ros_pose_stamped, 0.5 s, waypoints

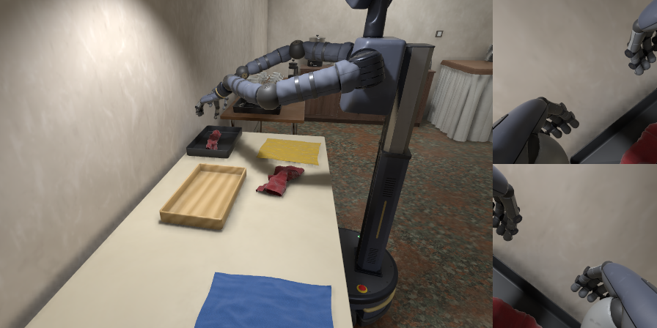R 770 -148 997, 16 14 -98, 95 25 19, 58, tips 15 10 124, 21 84 125, 4 83 125, -12 83 122, -27 86 109. L 748 15 997, 18 -10 -98, -98 2 -19, 58, tips 16 -10 125, 21 -83 125, 4 -83 125, -13 -83 122, -28 -86 109. Base. Camera 142 1292 1409, 27 -85 -44, -95 -30 -1
right_pose: {position: {x: 0.7696, y: -0.1477, z: 0.9974}, orientation: {x: 0.603, y: 0.791, z: 0.104, w: 0.021}}
right_gripper: {position: 0.0585}
right_thumb: {thumb_x: 0.0152, thumb_y: 0.0100, thumb_z: 0.1243}
right_index: {index_x: 0.0211, index_y: 0.0836, index_z: 0.1250}
right_middle: {middle_x: 0.0039, middle_y: 0.0833, middle_z: 0.1254}
right_ring: {ring_x: -0.0121, ring_y: 0.0833, ring_z: 0.1221}
right_little: {little_x: -0.0275, little_y: 0.0859, little_z: 0.1091}
left_pose: {position: {x: 0.7476, y: 0.0151, z: 0.9967}, orientation: {x: -0.693, y: 0.714, z: -0.100, w: 0.031}}
left_gripper: {position: 0.0577}
left_thumb: {thumb_x: 0.0156, thumb_y: -0.0105, thumb_z: 0.1246}
left_index: {index_x: 0.0211, index_y: -0.0833, index_z: 0.1254}
left_middle: {middle_x: 0.0036, middle_y: -0.0830, middle_z: 0.1254}
left_ring: {ring_x: -0.0127, ring_y: -0.0835, ring_z: 0.1216}
left_little: {little_x: -0.0278, little_y: -0.0858, little_z: 0.1094}
base: {forward: 0.0000, left: 0.0000, turn_left: 0.000}

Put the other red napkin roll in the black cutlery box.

right_pose: {position: {x: 0.7594, y: -0.1399, z: 0.9959}, orientation: {x: 0.604, y: 0.791, z: 0.102, w: 0.016}}
right_gripper: {position: 0.0840}
right_thumb: {thumb_x: 0.0152, thumb_y: -0.0060, thumb_z: 0.1243}
right_index: {index_x: 0.0211, index_y: 0.0996, index_z: 0.1250}
right_middle: {middle_x: 0.0039, middle_y: 0.1003, middle_z: 0.1254}
right_ring: {ring_x: -0.0121, ring_y: 0.1003, ring_z: 0.1221}
right_little: {little_x: -0.0275, little_y: 0.0999, little_z: 0.1051}
left_pose: {position: {x: 0.7396, y: 0.0233, z: 0.9965}, orientation: {x: -0.690, y: 0.717, z: -0.096, w: 0.028}}
left_gripper: {position: 0.0823}
left_thumb: {thumb_x: 0.0146, thumb_y: 0.0045, thumb_z: 0.1246}
left_index: {index_x: 0.0211, index_y: -0.0983, index_z: 0.1254}
left_middle: {middle_x: 0.0036, middle_y: -0.0980, middle_z: 0.1254}
left_ring: {ring_x: -0.0127, ring_y: -0.0975, ring_z: 0.1216}
left_little: {little_x: -0.0278, little_y: -0.0988, little_z: 0.1054}
